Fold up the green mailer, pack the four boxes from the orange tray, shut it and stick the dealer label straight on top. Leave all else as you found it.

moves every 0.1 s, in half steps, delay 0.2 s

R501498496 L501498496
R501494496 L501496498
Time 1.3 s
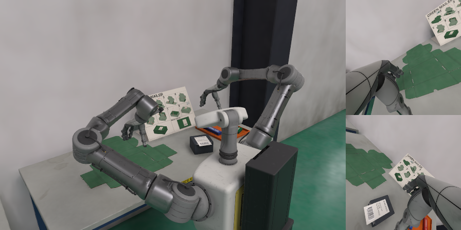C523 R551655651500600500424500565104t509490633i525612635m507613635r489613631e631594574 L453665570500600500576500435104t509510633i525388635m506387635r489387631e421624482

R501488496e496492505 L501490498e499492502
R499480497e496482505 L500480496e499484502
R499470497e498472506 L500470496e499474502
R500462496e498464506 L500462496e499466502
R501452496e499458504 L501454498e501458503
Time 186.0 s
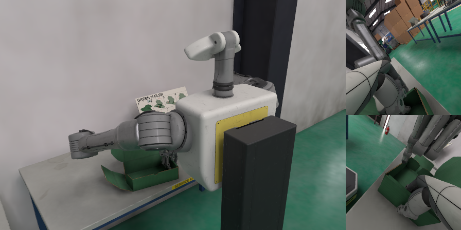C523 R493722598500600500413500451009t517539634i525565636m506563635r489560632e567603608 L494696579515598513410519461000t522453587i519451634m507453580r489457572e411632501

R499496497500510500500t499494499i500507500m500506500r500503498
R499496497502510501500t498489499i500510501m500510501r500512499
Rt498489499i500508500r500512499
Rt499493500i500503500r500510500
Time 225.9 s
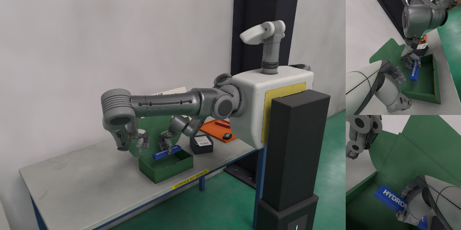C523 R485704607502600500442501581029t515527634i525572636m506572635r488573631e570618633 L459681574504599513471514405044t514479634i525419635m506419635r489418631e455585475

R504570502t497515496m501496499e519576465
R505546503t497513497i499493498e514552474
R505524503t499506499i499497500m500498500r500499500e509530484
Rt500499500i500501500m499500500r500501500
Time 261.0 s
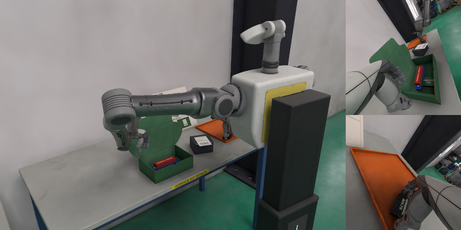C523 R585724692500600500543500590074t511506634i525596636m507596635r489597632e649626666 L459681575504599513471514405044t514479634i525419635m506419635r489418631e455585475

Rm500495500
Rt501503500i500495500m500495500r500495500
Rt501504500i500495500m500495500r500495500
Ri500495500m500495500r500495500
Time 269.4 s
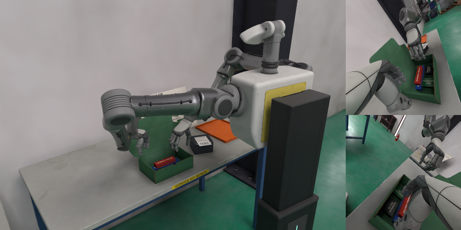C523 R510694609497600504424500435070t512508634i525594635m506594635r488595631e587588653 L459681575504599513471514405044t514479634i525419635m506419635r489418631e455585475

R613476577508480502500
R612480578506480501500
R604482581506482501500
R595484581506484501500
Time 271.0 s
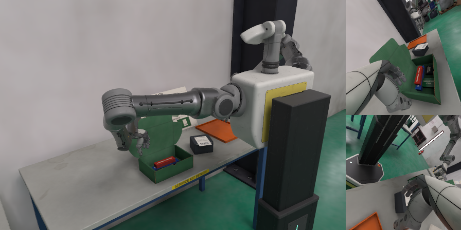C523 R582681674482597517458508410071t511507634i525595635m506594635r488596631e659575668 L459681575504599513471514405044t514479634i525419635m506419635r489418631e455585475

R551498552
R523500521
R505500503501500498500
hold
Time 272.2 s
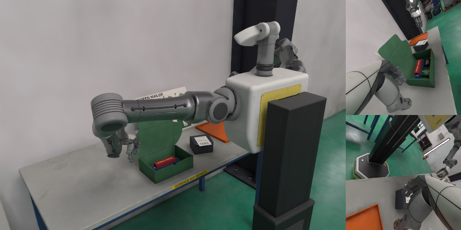C523 R575680676478596517469509406072t511507634i525595635m506594635r488596631e654578660 L446680556503599513476513404044t514479634i525419635m506419635r489418631e449585459

B482554528
B485545523
B489534517
B494520510
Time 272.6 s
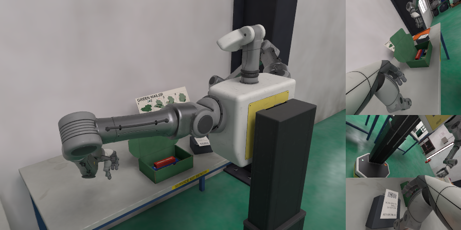C523 R546680654478596515476510403072t511507634i525595635m506594635r488596631e625578646 L427681524502599514484514402044t514479634i525419635m506419635r489418631e438585428

hold
hold
hold
hold
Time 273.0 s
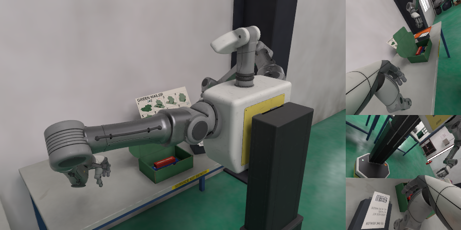C523 R538680648477596515479510403072t511507634i525595635m506594635r488596631e615579639 L422681515502599514486514402044t514479634i525419635m506419635r489418631e435585416

hold
hold
hold
hold
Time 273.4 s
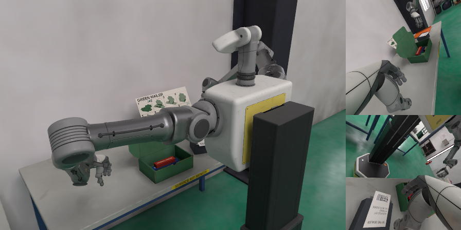C523 R538680648477596515479510403072t511507634i525595635m506594635r488596631e615578639 L423681515502599514486514402044t514479634i525419635m506419635r489418631e435585416

hold
hold
Le503518490
Le505534486
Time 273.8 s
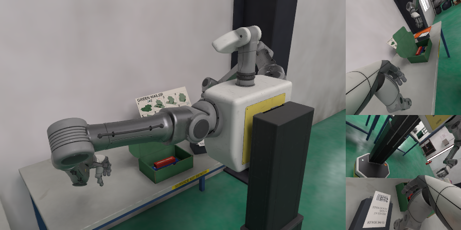C523 R538680649477596515479510403072t511507634i525595635m506594635r488596631e615579639 L423681516502599514486514402044t514479634i525419635m506419635r489418631e435585416

Le507540485
Le507538485
Le509546482
Le511552483
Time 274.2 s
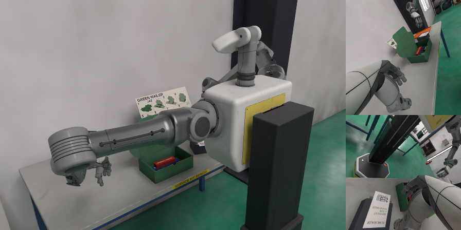C523 R538680648477596515479510403072t511507634i525595635m506594635r488596631e615579639 L423681515502599514486514402044t514479634i525419635m506419635r489418631e436590414

Le507544485
hold
hold
hold
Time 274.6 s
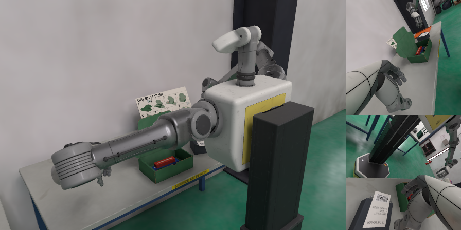C523 R538680648477596515479510403072t511507634i525595635m506594635r488596631e615579639 L423681515502599514486514402044t514479634i525419635m506419635r489418631e438598410

R463500535500498500500 L502498527501518506500t500502500i500499500m500498500r500499500
R430500562 L503498555501538508500
R436502551 L500498573502548511500t499503500i500497500m500497500r500497500
L498498572502548511500t500501500i500498500m500499500r500498500
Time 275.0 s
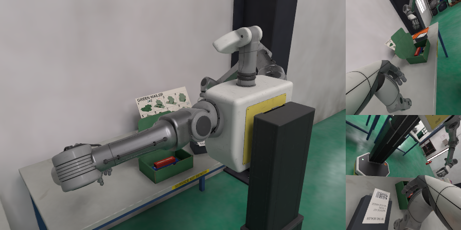C523 R534680652477596514479510403072t511507634i525595635m506594635r488596631e612580640 L423680518500599514478514403046t514480634i525419635m506418635r489418631e437601411

L503494568503548512500t500503500i500496500m500497500r500496500
L509492567503548512500t500501500i500499500m500499500r500499500
L508494569503548512500t499504500i500497500m500496500r500497500
L502498570502546511500t500501500i500499500m500499500r500499500
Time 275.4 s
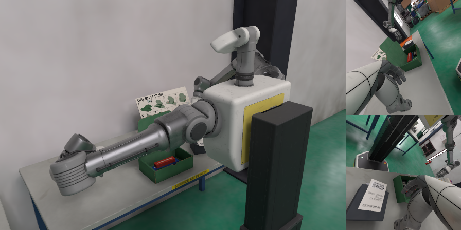C523 R527681657477596514480510403072t511507634i525595635m506594635r488596631e604583640 L422681533498599516445512417051t513483634i525415635m506415635r489415631e430613424

L499500570502546511500t499504500i500496500m500496500r500496500
L501498571500546513500t500501500i500499500m500499500r500499500
R503498500 L502496570502548514500t499504500i500496500m500496500r500496500
L503494568503548512500t500501500i500499500m500499500r500499500
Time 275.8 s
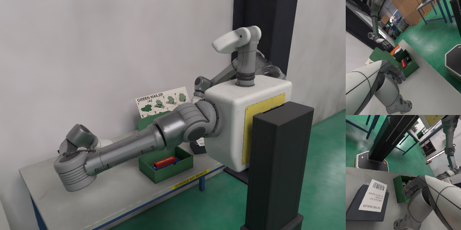C523 R528681657477596514480510403072t511507634i525595635m506594635r488596631e604583640 L422681548496598518420508440057t513485634i525413635m506412635r489412631e424623442

L503496568503546512500t499504500i500496500m500496500r500496500
L502498570502546514500t500501500i500499500m500499500r500499500
L502498570500546513500t499504500i500496500m500496500r500496500
L502496570500546513500t500501500i500499500m500499500r500499500
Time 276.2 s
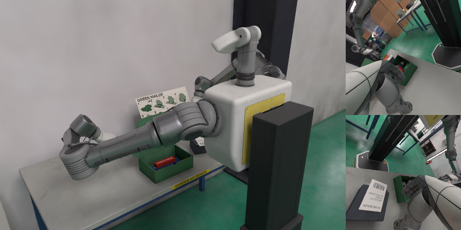C523 R528681657477596515480510403072t511507634i525595635m506594635r488596631e604583640 L422681562494597522404501470062t512488634i525410635m506409635r489409631e421627463

L502496570502546514500t499504500i500496500m500496500r500496500
L501496564503544512500
L502496540501528508500
hold
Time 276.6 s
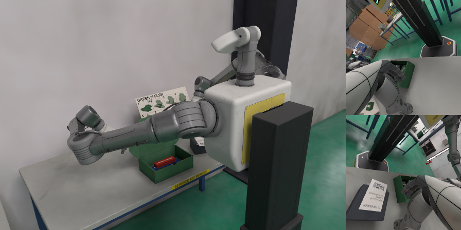C523 R528681657477596515480510403072t511507634i525595635m506594635r488596631e604583640 L422681577494597525400492504068t512491634i525407635m506406635r489406631e421626485

hold
hold
hold
L500500500500500500500
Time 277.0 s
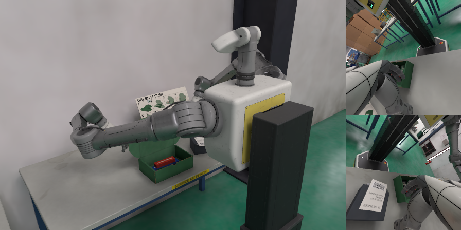C523 R528681657477596514480510403072t511507634i525595635m506594635r488596631e604583640 L422680581493596526401490512071t511493634i525405635m506405635r489405631e422625493

R501500498
R500500497
hold
hold
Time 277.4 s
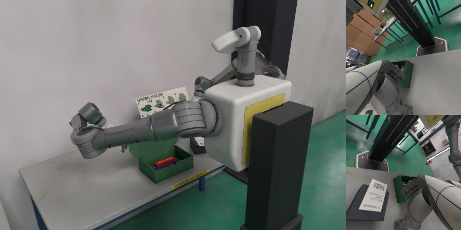C523 R528681657477596514480510403072t511507634i525595635m506594635r488596631e604583640 L422680581494596526401490512071t511493634i525405635m506405635r489405631e422625494

L502498497
hold
R476498482 L527498518
R432498451 L570498551
R402498428e421500495 L599500571
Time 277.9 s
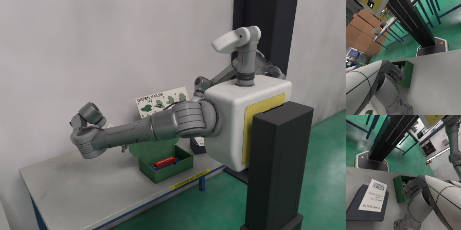C523 R528681657477596514480510403072t511507634i525595635m506594635r488596631e604583640 L422680581494596526401490512071t511493634i525405635m506405635r489405631e422625493

R402498428 L599498571
R420496439 L583498556
R442496451 L565496540
R465494466498508503500t500502500i500499500m500499500r500498500 L544494521504492498500t500499500i500502500r500502500
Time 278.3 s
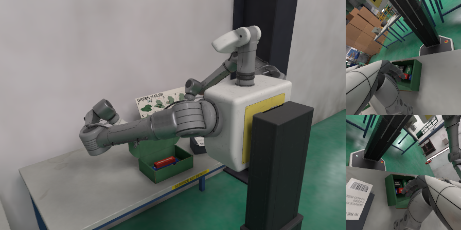C523 R511681646477596514480510403072t511507634i525595635m506594635r488596631e592582640 L438681593493596526401490512071t511493634i525405635m506405635r489405631e425627503

R485494481496522509500t500508500i500495500m500498500 L525494507506476492500t500494500i500505501m500502500
R498494486492536514500t501503500i500497500m500497500r500497500 L515496497508462489500t500499500i500502500m500501500
R504494488491544516500t500503500m500499500r500497500 L510494493511456486500t500497500i500503500m500504500r500503500e496534449
R507492485489548514500t500507500i500496500m500496500r500492500 L512492491513454487500t500496500i500503500m500502500r500503500e496536442
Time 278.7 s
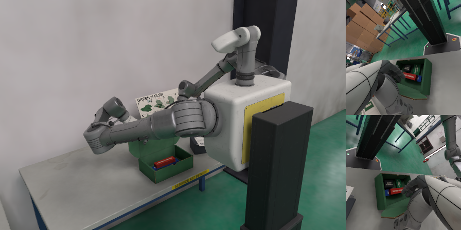C523 R502681639476596515473508404068t512509634i525594635m506594635r488594631e588583639 L448680599493596527400492505069t512491634i525407635m506405635r489406631e427629506

R509494482489550514500t501513499i500492500m500495499 L515492487512450484500t500499500i500501500m500501500r500501500
R507492478489550517500t501513499 L521492486512450484500t500501500i500502500m500503500r500503500
R505492474489552517500t500514498i500493499m500497499 L523494487512450484500t500496500i500502500m500502500r500505500
R502492474489552517500t500510499i500497500 L524494491514450485500t501488499i500506499m500503499r499506500
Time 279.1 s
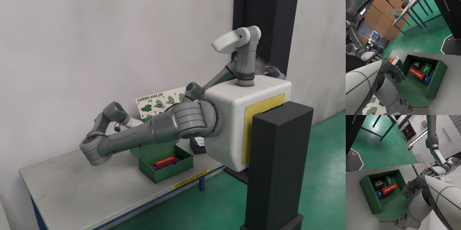C523 R503680636473595516443498418058t513515634i525588635m506590635r489590631e600585641 L450679598493595531404502472063t512488634i525411635m506408635r489408631e426635494

R498494473489550517500t500510499i500495500m500494500r499494500 L525494494514448485500t501481498i499509499m500504499
R497494478492540514500t500510499i500495500m500494500r499492500 L524494495510460487500t501483498
R501496483t500507499 L518496496506480492500t501483498i500509500m500507500r499504500
R501498488t500510498i500495499m500496500r500494500 L511498496502496497500t501486498i500508500m500507500r500506500
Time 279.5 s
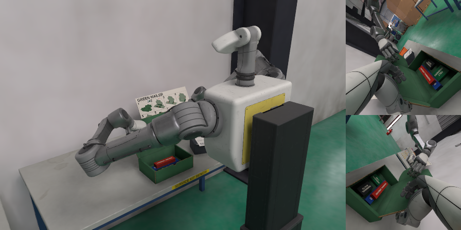C523 R502679631469593520419485443044t514524633i525581635m506586634r489586631e612591641 L455678596490593536421514441053t513483634i525416635m506411635r490412631e425638482

R502500491502496501500t500508498i500496499m500495500r500496500 L506500495500504500500t500487498i500507500m500507500r500508500
R503500490500494500500t500511498i500494499m500495500r500495500 L508498493499506502500t500488498i500507499m500507500r500509500
R504500491501494498500t500510498 L508498493499506502500t500489498i500506499m500506500r500508500
R503500492501494498500t500507499i500499500 L506498495499506502500t500493499i500503500r500506500
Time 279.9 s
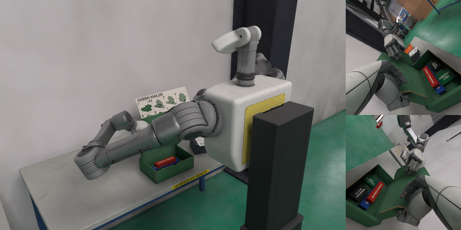C523 R502678629468592521415482450032t515528633i525575634m506579634r489578631e614594641 L457678596490592537426518435032t515471633i524426635m506419635r489419631e425639480

R502500491501494498500t500507498i500499500 L507500498499506502500t500494499i500502500
R500500493501494498500t499503499i500501500 L507500498500506503500t499497499i500499500
Rt499506498i500499500 L507498498500506503500t500493498i500501500m500501500
R499498494501496498500t499503499i500501500 L505498496499504502500t499496499i500499500m500500499
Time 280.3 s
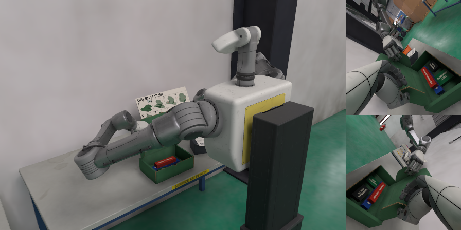C523 R503679628468592521417483447025t516533632i525572634m506576634r489575631e614593641 L458678595491593536423517438022t516467633i524431634m506425635r489427631e425639480

R500498493501496498500t499505499i500499500 L506498499499504502500t500493498i500501500m500501500
R500498493501494498500t499503499i500501500 L506498499499504502500t499496499i500499500m500499500
R499498494t499505499i500499500 L506498499499506502500t500493498i500501500m500501500
R499498494500496500500t499503499i500501500 L504498498499506502500t499496499i500499500m500499500
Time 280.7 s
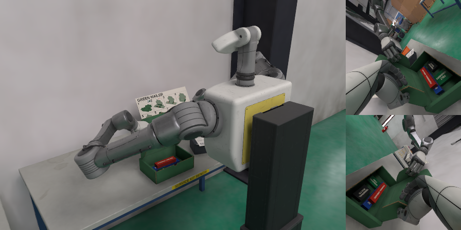C523 R503679627468593520418484444025t516533632i525572634m506576634r489575631e612592641 L459678595491593536421516440022t516466633i524431634m506426634r489427631e425638481

R501500496501496498500t499506499i500499500 L504500498499506502500t499494498i500501500m500501500
R504502495503496500500t499503499i500501500 L505500496t499497499i500499500m500499500
R505502496t499506499i500499500 L504502495500502503500t499494498i500501500m500501500
R508506496503498502500t499503499i500501500 L503506492503500502500t499497499i500499500m500499500
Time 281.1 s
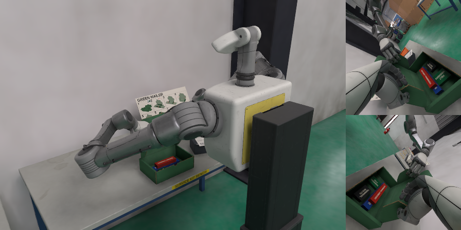C523 R502679627468593520420485442025t516533632i525572634m506576634r489575631e612591641 L459679595491593536419514443021t516466632i524431634m506426634r489428631e425638482

R510510497505500504500t499505499i500499500 L502508491505500504500t499494498i500501499m500501500
R508510496t499502499i500501500 L500508490t499497499i500499500m500499500
Rt499504499i500499500 Lt499495499i500501500m500501500
R501500498t499504499m500499500 Lt499495499i500501500
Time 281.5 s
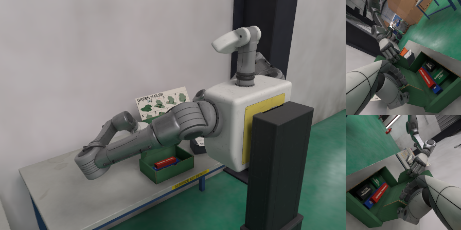C523 R503681626467592522421486441023t516534632i525572634m506576634r489575631e613593641 L459680594490592538419514443020t516465632i524431634m506426634r489428631e425639480

Rt500509498i499494499m500495499r500497500 Lt500491498i500506499m500505499r500503500
Rt500509498r500495500 Lt500492498r500505500
Rt500508498m500495500r500495500 Lt500492498i500505500m500504500
Rt500507498i500497500m500497500r500496500 Lt500493498i500503500m500503500r500504500
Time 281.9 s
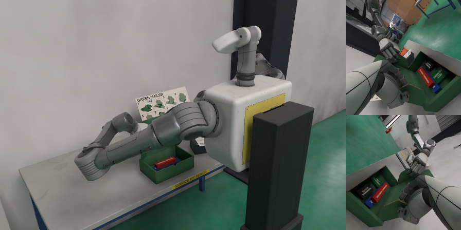C523 R504681626467592522421486441020t516536632i524570634m506574634r489574631e614594641 L459681593489592538419514444016t517462632i524433633m506427634r489428631e425639479

Rt500507498m500497500r500497500 Lt500493498i500503500m500503500r500503500
Rt500507498i500497500m500497500r500497500 Lt500493498m500503500r500503500
Rt500507499i500497500m500497500r500497500 Lt500493498i499502499
Rt500507499 Lt500493498i499502499m500502500r500502500
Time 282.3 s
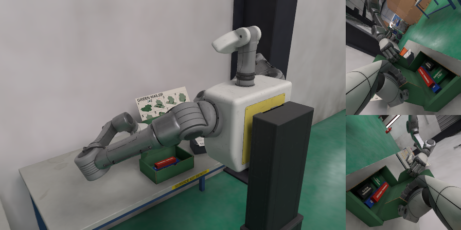C523 R504681626467592522421486441010t517540631i524565633m506569634r489569631e614594641 L459681594489592538419514444007t517458631i524439633m506432634r489434631e425639479

Rt500507499i500497500m500498500r500497500 Lt500493498i500502500m500502500r500502500
Rt500507498i500497500m500497500r500497500 L503498500t500493498
Rt500507498m500497500r500497500 Lt500493498i500503500m500502500r500502500
Rt500508497i500497499m500497499r500497500 Lt500493498i499504499m500502500r500502500
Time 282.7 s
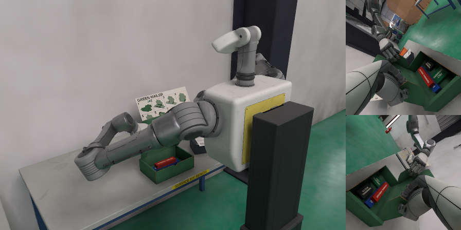C523 R504681626467592522421486441004t518544632i524562633m506566634r489566631e614594641 L459681594489592538419514444003t518457631i524440633m506435634r489436631e425639479

Rt500508497i500496499m500497500 Lt500492498i499505499
Rt500508497r500498500 Lt500492498m500502500r500502500
Rt500508497 Lt500491497
Rt500509497i499495499m500498500r500498500 Lt500490497i500506498m500502500r500502500
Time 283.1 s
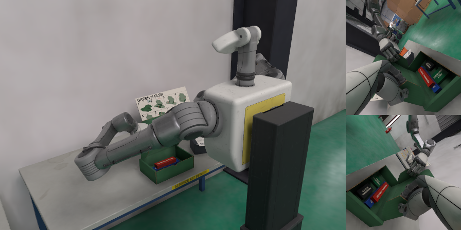C523 R504681626467592522421486441001t518544632i524560633m506563633r489562631e614594641 L459681594489592538419514444001t518456632i524440634m506437634r489438631e425639480

Rt500509497 Lt500490497
Rt500510497 Lt500490497
R507504490506498505500t500510497i500495498m500499500r500499500 L507504490508500506500t500490497i499507498m500502500r500502500
R515514477519498515500t501511496i500494498r500499500 L517514478519500515500t500489496
R524522465529500522500t501511496m500498499r500498500 L524522468529500522500t500489496i499508497
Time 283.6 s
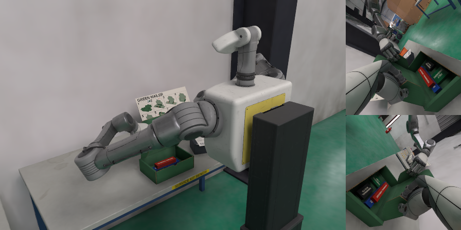C523 R504681626466591523421486441000t518544632i524560634m506560634r489560631e614594641 L459681594489592538419514444000t518456632i525440634m506439634r489441631e425639480

R526528462532500524500t501511496 L528528466532502524500t500489496
R525530467532500524500t501511496 L526530469532502524500t501489496m500501499
R521534469532500524500t501511496i499493498m500499500 L523534470533500523500t501489496i498508497
R520536470532500524500t501511496r500497499 L522536471533500523500t501489496
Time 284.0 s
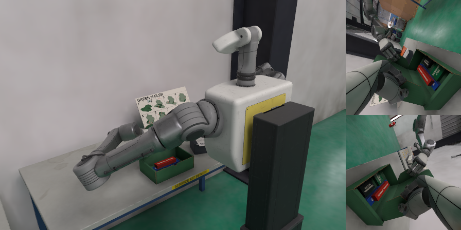C523 R508685621454580539423486438000t518545632i525560634m506560634r489558632e623607639 L463684588476580555417512446000t518456632i525441634m506441634r489442631e427642469

R519540472532500524500t501511496 L521538473532502524500t501489496
R517542475532500524500t501512496 L521540476532502524500t501489496r500503499
R515544477533500525500t501512496r500498499 L519542479532500524500t501489496e541542456
R515544481533500525500t501512496i498493497r500499499e540606428 L517542481530500523500t501488496
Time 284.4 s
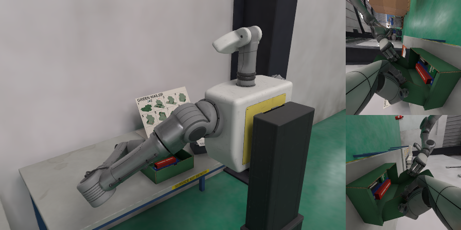C523 R511691616443561554425488435000t518544632i525559635m506559634r489557631e634628631 L466691583465561571414510449000t518456632i524441634m506441633r489442632e432650457

R513544483533500523500t501512496e533592430 L515542481530500523500t501488495
R511544486530500520500t501512496r500498499 L512542484530500523500t501488495
R508544489528502519500t501512495r500498499 L510542487529500522500t501488495
R506534492522500517500 L507532490522500517500t501488496
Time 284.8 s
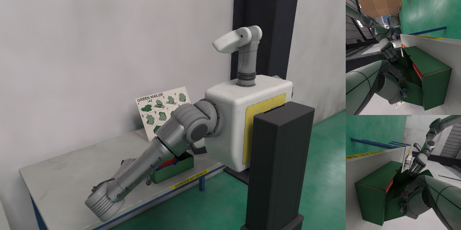C523 R514699613435538566427490432000t518545633i524559634m506559634r489558631e642648618 L469698580457538582413508451000t518456633i524441634m506441633r489443631e440658449

Rt501512495 L506516495t501488496i499509497r500501500
R500506497t501512495 L504502498503500502500t501488496
Rt501512495 Lt501488495
Rt501512496r500499500 L501498498t501487495
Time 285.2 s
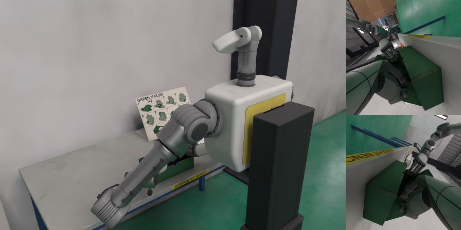C523 R515703612432523569428492432000t518545633i524559634m506560634r489558631e643655613 L470703579454524586412506452000t518456633i524441635m506441633r489443632e445663446

Rt501508497i500495498 Lt501491497i499506498r500500499
Rt500502499i500499499m500499500 Lt500497499i500502499r500500499
Rt500499500i500501500m500501500r500500499 Lt500501500i500499500m500499500r500499500
Rr500501500
Ri500501500m500502500r500502500 Lt500501500i500499500m500498500r500499501
